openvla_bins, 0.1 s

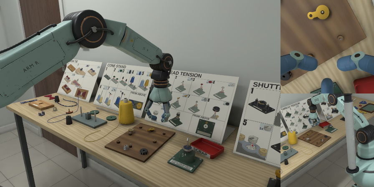R 88 114 897, 2 96 27, 99 3 -15, 31, tips 0 -23 133, 20 12 133, -20 12 133. Camera 459, -2 -96 -28

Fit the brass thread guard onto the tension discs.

120 133 144 127 137 131 55 128 128 128 128 128 128 128 128 128
